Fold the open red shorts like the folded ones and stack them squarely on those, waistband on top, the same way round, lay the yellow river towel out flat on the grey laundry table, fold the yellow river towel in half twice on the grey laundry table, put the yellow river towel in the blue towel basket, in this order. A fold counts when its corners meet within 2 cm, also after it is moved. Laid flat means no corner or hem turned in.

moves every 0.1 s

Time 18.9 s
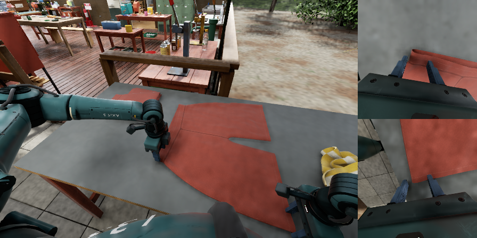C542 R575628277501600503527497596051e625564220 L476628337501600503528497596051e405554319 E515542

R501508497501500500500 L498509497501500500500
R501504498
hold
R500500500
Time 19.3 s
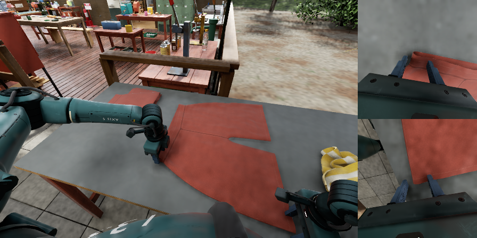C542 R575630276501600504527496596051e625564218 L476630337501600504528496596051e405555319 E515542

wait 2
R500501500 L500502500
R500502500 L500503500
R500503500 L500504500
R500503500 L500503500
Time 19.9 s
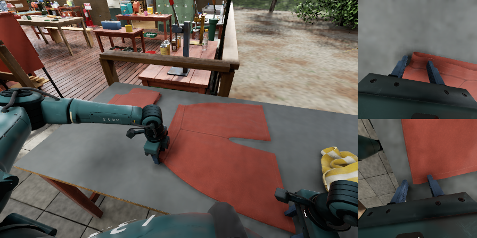C542 R575631276501600504527496596051e625564218 L476631337501600504528496596051e405556319 E515542

R500503500 L500503500
R500503500 L500503501
R500503500 L500503501
R500503500 L500503500
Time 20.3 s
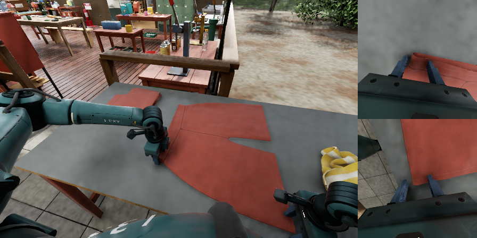C542 R575632276501600504527496596051e624565218 L476633337501600504528496596051e405556319 E515542

R500503500 L500503500
R500503500 L500503500
R500503500 L500503500
R500503500 L500503500
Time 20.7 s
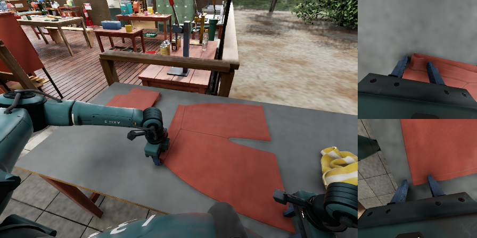C542 R575633276501600504527496596051e624565219 L476634337501600504528496596051e405557319 E515542

L500503500
L500504500
L500504500
hold
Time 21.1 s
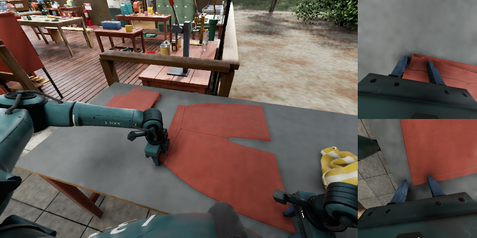C542 R575633276501600505527495596050e624565219 L476635337502600504528495596050e405557319 E515542

L500503500
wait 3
R500502500
hold
hold
R500502500500500500488 L500503500499500500488
hold
hold
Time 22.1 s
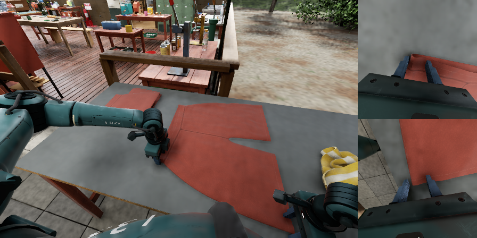C542 R575633276501600505527495596040e624565219 L476635337502600505528495596039e405557319 E515542

hold
R500503499
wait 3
R500503499499501500490 L499503498499500501490
R500503499499501500490 L499503498499500501490
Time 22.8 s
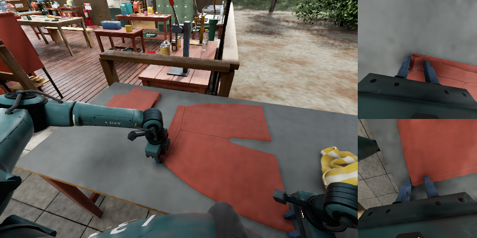C542 R575633276501600505527495596034e624565219 L476635337502600505528495596034e406557319 E515542

R500503499499500500500
R500503498499500500497 L499504498499500500497
hold
hold
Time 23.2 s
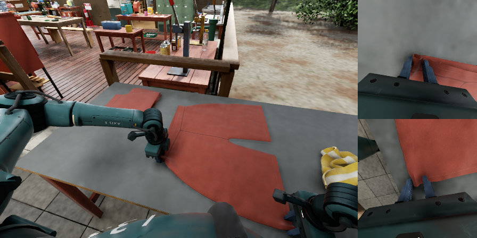C542 R575633276501600506528494596027e624565219 L476635337502600505528495596027e405557319 E515542

hold
L499503498
hold
hold
L499504499
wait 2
R500503498499500500490 L499504498499500501490
R500503498499500500490 L499503498499500501490
L499503499499500501490
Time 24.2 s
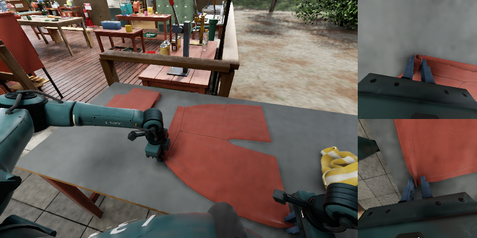C542 R575633276502600506528494596018e624565219 L476634337502600505528495596017e406557319 E515542

R500504498498500501496 L498504499499500500497
hold
R500503498
R500503498499500500500
L498503498
hold
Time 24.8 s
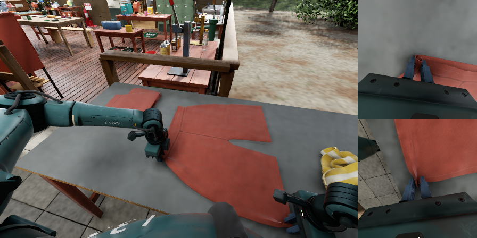C542 R575633276501600505528494596015e624565219 L476634337502600505528495596016e405557319 E515542

L498503499499499501500
hold
hold
R500503499499500500492 L499504499499500501492
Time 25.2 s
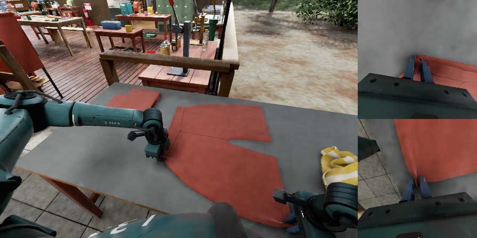C542 R575633276501600505528494596015e624565219 L476634337502600505527495596016e405557319 E515542

R500503499499500500492 L499504499499500501492
R500503498499500500494 L498503499499500501493
L498504499499500500495
L499504499499500500495
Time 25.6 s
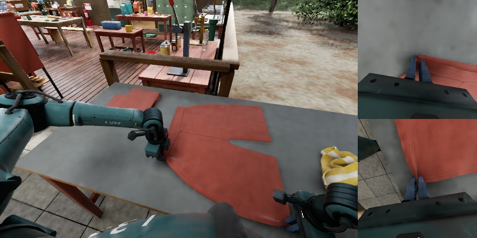C542 R575633276501600505527495596007e624565219 L476634337502600505528495596009e405557319 E515542

L499504499499500501495
hold
hold
L499503499
hold
L499504499
hold
hold
L499503499
hold
L499504499
hold
hold
hold
L499503499
hold
L499504499
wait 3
L499503499
hold
L499504499
hold
hold
L499503499
hold
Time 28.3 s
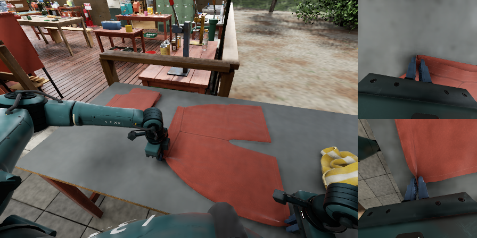C542 R575633276501600505527495596007e624565219 L476634337502600504528495596009e406557319 E515542

L499504499
hold
hold
hold
L499503499
hold
L499504499
hold
hold
hold
L499503499
hold
hold
L499504499
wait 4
L499503499
hold
L499504499
hold
hold
hold
L499503499
hold
hold
R501500499 L499500499
R501496499 L499496498
R500492498 L498492497
R499489497 L498489497
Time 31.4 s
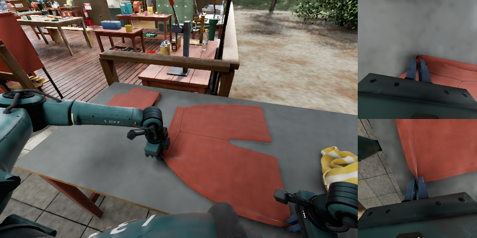C543 R575632276501600505527495596007e624565218 L476633336501600504528496596008e405556319 E515542

R499488496 L498488496
R499488495 L498488495
R499488494 L498489494
R498490493 L498490493
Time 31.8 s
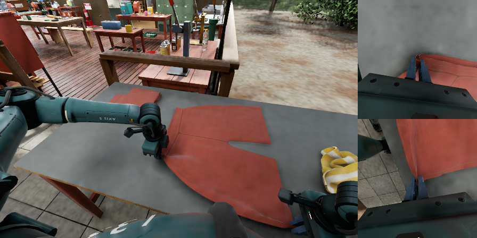C542 R574626273501600505527495596007e625562217 L475627334501600504528496596008e403554318 E515542

R498492492 L498492491
R498493491 L498493491
R498494491 L498494492
R498496492 L498495493
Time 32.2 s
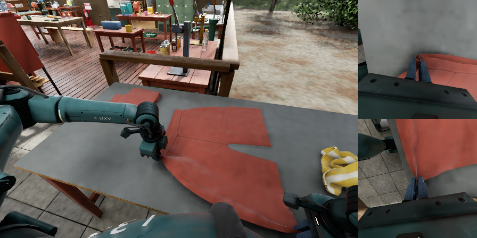C542 R573623270501600505527495596007e626559215 L474624331501600504528496596008e401553317 E515542

L498498496
R500499499 L499500498
hold
hold
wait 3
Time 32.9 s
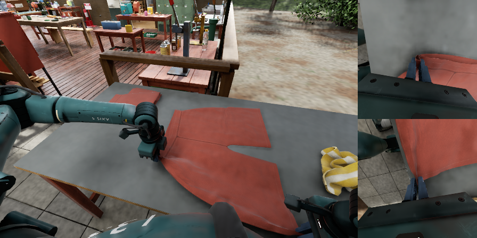C542 R573623269501600505527495596007e626559214 L474624330501600504527496596008e401553317 E515542

hold
B497500500
B487500500
B472500500
B458500500
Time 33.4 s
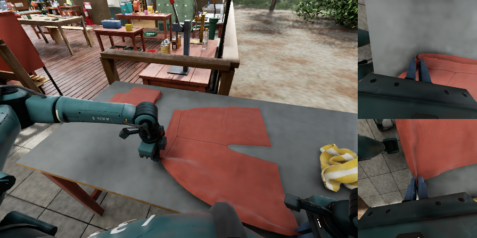C543 R573623269501600504527496596007e626559213 L474624329501600503527497596008e400553316 E515542

B448500499
B442500499
B439500500
R500500499 B439500500
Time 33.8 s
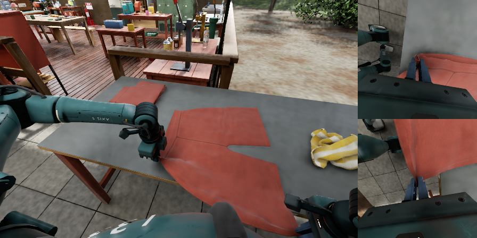C543 R573623269501600505527495596007e625559211 L474624330501600504528496596008e400553314 E515542

B444500500
B452500499
L500500501 B464500500
B478500500
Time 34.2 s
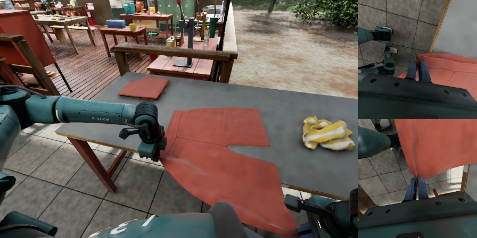C542 R573623269501600505527495596007e626559214 L474624330501600504528496596008e401553317 E515542

B492500500
hold
hold
hold
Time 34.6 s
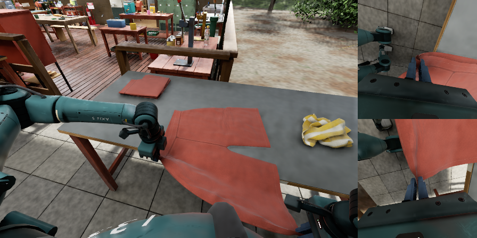C543 R573623269501600505527495596007e626559214 L474624330501600504527496596008e401553317 E515542

hold
hold
hold
R500499500
R500493501 L500497502
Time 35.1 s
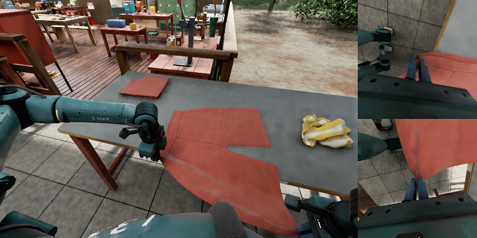C542 R573623269501600505527495596007e626559214 L474624330501600504527496596008e401553317 E515542

R501486503 L501494503
R501481504 L501491505
R501479506 L501490505
R502477507 L501490506
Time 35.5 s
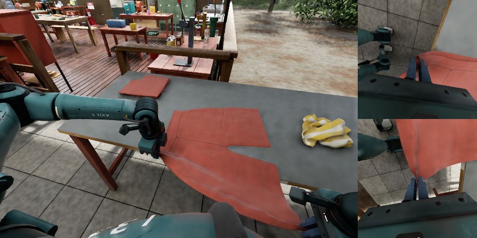C542 R573615271501600505527495596006e626557215 L474620331501600504527496596008e401552317 E515542

R503476509 L502489507
R502476510 L502489508
R502475512 L502489509
R503474514 L502488510
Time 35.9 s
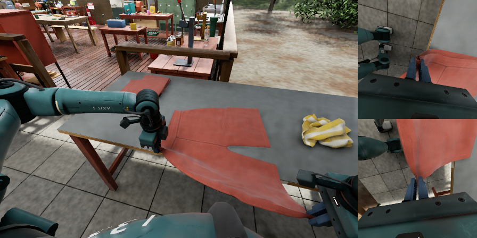C542 R575605275501600505527495596007e626556219 L475616335501600504527496596008e402550318 E515542

R504474516 L502488510
R505474519 L503488511
R506474522 L503488512
R506475525 L503487513
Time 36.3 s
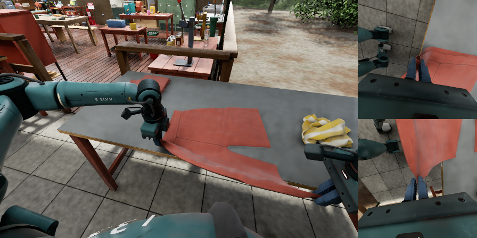C542 R577594283502600505527495596006e626557227 L477611339501600504527496596008e404548319 E515542

R506476527e497495525 L503488514
R507477528499500501500e498487523 L504489514
R507479529e497483523 L504490515
R507481530e497482521 L504491515
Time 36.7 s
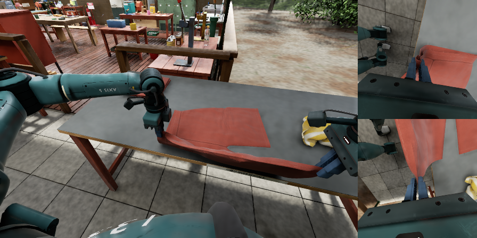C542 R580584294501600504527496596006e625553237 L478606345501600504527496596008e406546321 E515542

R507482530499500500500e496481521 L504492515499500501500
R508484531e494480522 L504493515
R508486531499500500500e494481520 L504493516499500500500
R507489530e493484520 L504494516499500500500
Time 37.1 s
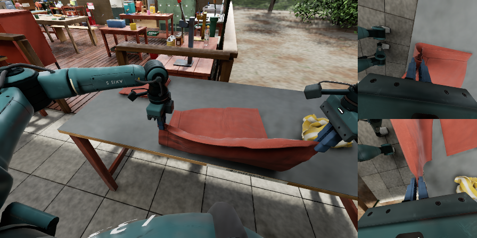C543 R583577307500600502527498596006e623545246 L480603352500600502527498596008e410544322 E515542

R507491530499500500500e492484519 L504495515499500500500e506498503
R507493529499500500500e491487519 L504496514498500500500e511498505
R507493527499500500500e490487518 L504497514e511497504
R506494525499500500500e490489517 L504498513499500501500
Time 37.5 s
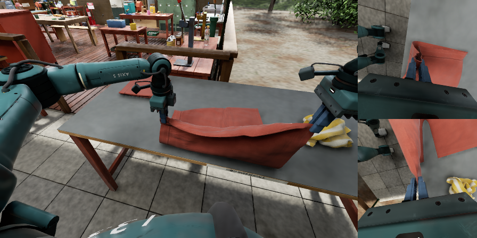C542 R586574318500600500527500596006e619539255 L482601357500600500527500596008e415543324 E515542

R506495524499500500500e489492518 L503498512499500501500
R506497523499500501500e489494517 L503498511
R505498521499500501500 L502499510499500500500
R504498518499500500500 L502499509499500500500
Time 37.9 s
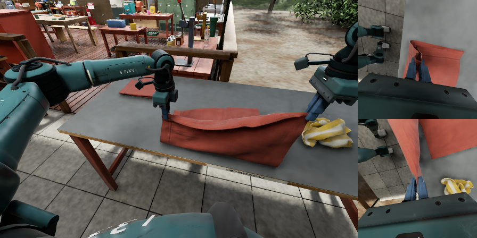C543 R589572329499600498527502596006e614536262 L483600363499600498527502596008e419543326 E515542

R504498515 L502498508499500500500
R503500509 L502499505
R501500503500500500500
hold
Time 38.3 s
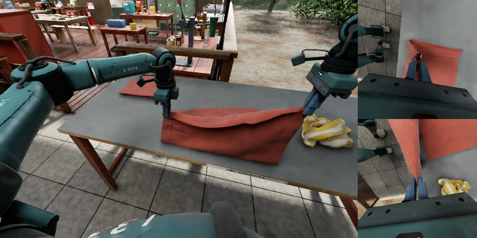C543 R590572334499600497527503596006e612535265 L484600365499600497527503596008e421543326 E515542

hold
hold
hold
hold
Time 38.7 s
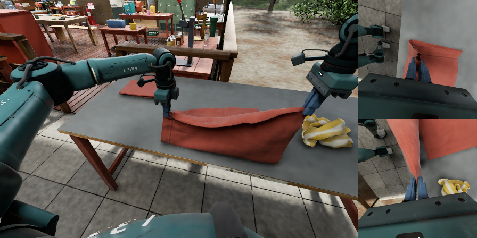C542 R590571334499600497527503596006e612535265 L484600365499600497527503596008e421543326 E515542

B501500500
R500500499 L499500499
R500500498 L499500498 B502500500
R499500497 L499500496 B503500500
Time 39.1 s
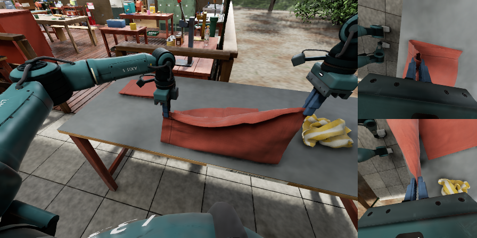C543 R590572333499600497527503596006e612535265 L484600365499600497527503596008e421543326 E515542

R499499496 L499500496 B505500500
R499500495 L499500495 B506500500
R499500494 L498500494 B507500500
R498500493 L498500493 B507500500
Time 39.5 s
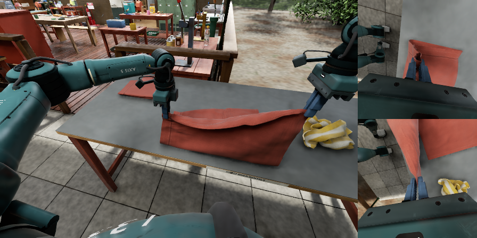C543 R590572331499600497527503596006e613535264 L483600363499600497527503596008e419543326 E515542

R498499492 L498500493 B508500500
R498500491 L498500491 B509500501
R497500490 L498500490 B510500501
R497500489 L497500490 B511500500
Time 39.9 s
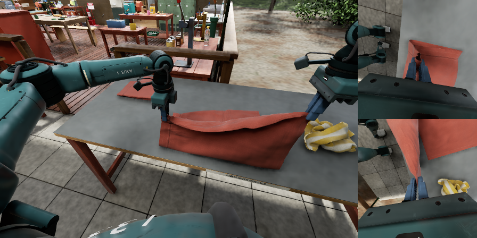C542 R588572327499600497527503596006e615536261 L482600359499600497527503596008e416543325 E515542

R498499489 L497500489 B512500500
R498499488 L497500488 B513500500
R497500487 L497500487 B513500501
R496500486 L497500487 B514500500
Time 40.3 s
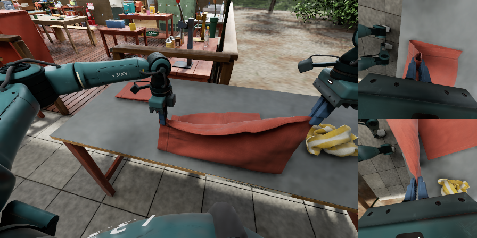C543 R587571322499600497527503596006e617536257 L481600354499600497527503596008e413543324 E515542

R496500486 L497500486 B515500500
R497499486 L496500486 B516501500
R497500485 L496500485 B516501501
R496499484 L496500485 B516500501
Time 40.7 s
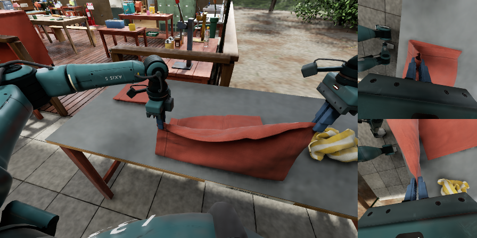C543 R586571317499600497527503596006e620537254 L480600349499600497527503596008e410543323 E515542

R496499484 L496500484499500501500 B516500501
R497499484 L496500484 B517500500
R496500484 L495500484 B517500500
R496500484500501500500 L496500484 B517500500
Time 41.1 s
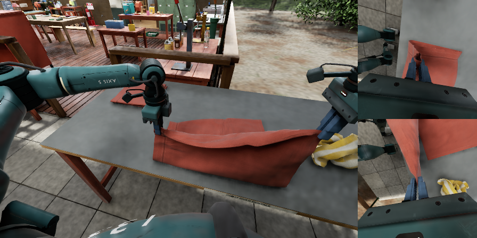C543 R584571309499600497527503596006e622537249 L477600341499600497527504596008e406543321 E515542

R496500483 L496500483 B518500501
R496499483 L496500483 B518500501
R496499484 L496500484 B518500501
R496499484 L496500484 B517500500
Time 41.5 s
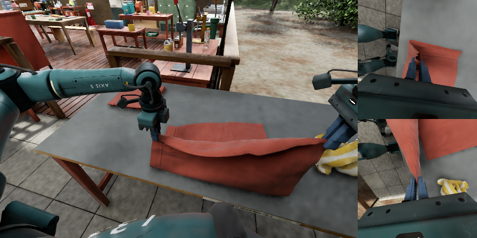C543 R582571302499600497528503596006e623538244 L476600334499600497527504596008e403543319 E515542

R496500483 L495500484500501500500 B517500500
R496500483 L496500484 B517500500
R496500484 L496500484 B517500501
R496500485 L496500484 B517500501
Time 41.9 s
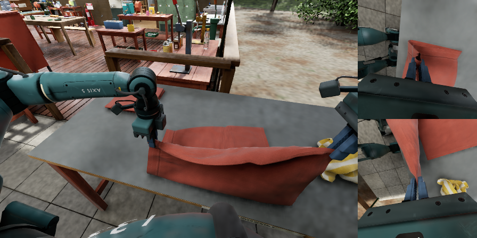C542 R580572295499600497528503596006e625538240 L474600327499600497528503596008e400544318 E515542

R496499485 L496500484 B516500500
R496499485 L496500485 B516501500
R496499485e503497489 L496500486 B515501500
R496500486 L496500487 B515500501
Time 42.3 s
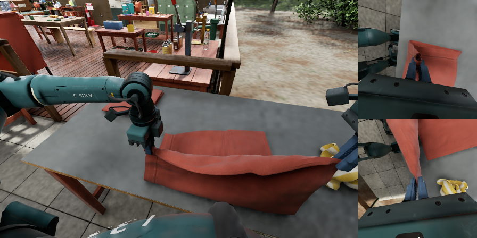C542 R578571289499600497528503596006e626537235 L472600321499600497528503596008e398544316 E515542

R497500486 L497500487 B514500501
R498500487 L497500487 B513500500
R497499488 L497500488 B512500500
R497499489 L497500489e496496498 B512500500
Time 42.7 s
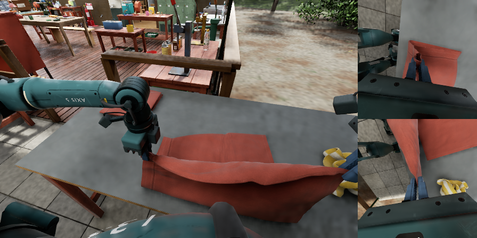C542 R577571283499600497528503596006e627537232 L471600315499600497528503596008e396544315 E515542

R498500490 L498500490 B511500501
R498500491 L498500491 B510500500
R497499491 L498499491 B509500500
R498499492 L498499492 B509500500
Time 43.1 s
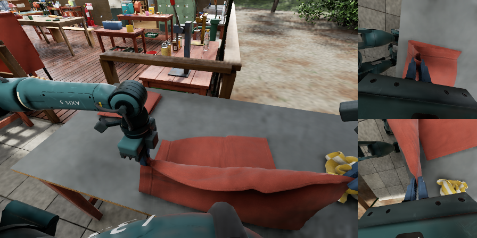C542 R576571279500600497528503596006e627537229 L470600311499600497528503596008e395543314 E515542

R499500493 L498500493 B508500501
R499500494 L498500495 B506500500
R498500495 L499500495 B505500500
R499499496 L499500496 B504500500
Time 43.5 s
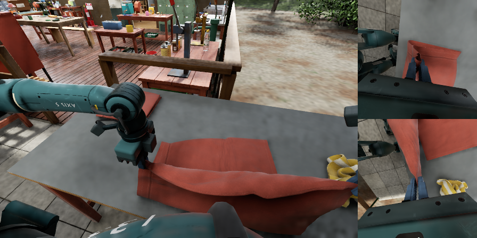C542 R575571276499600497528503596006e627537228 L469600309499600497528503596008e395543314 E515542

R499500497 L499500497 B503500500
B502500500
hold
L500500500
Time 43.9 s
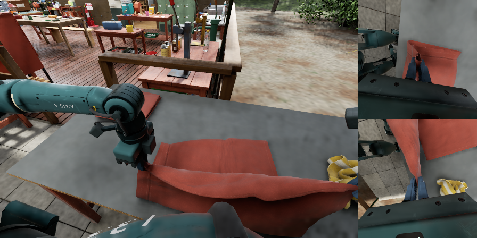C542 R575571276499600497528503596006e627537227 L469600308499600497528503596008e394543314 E515542

hold
R500499499
hold
hold
hold
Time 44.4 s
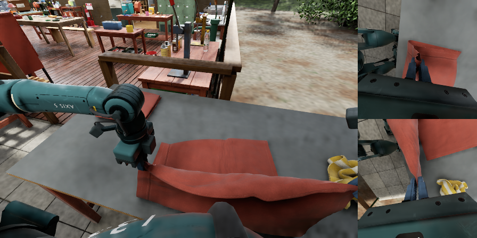C542 R575571275499600497528503596006e627537227 L469600308499600497528503596008e394543314 E515542

hold
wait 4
R502500507 L501500503
R503500513499500500500 L502500507499500500500
R504501518 L502500509
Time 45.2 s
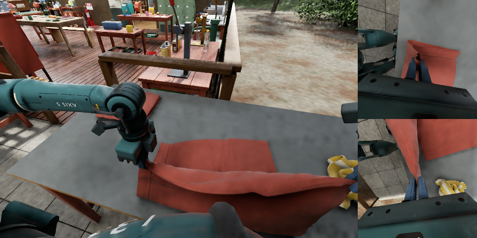C542 R576571279499600496528504596006e627537229 L469600310499600496528504596008e395543314 E515542

R505502519499500500500 L503501509499500500500
R506503521498500501500 L503501510499500501500
R506504523 L503501511
R506504524499500501500 L503502512498500500500
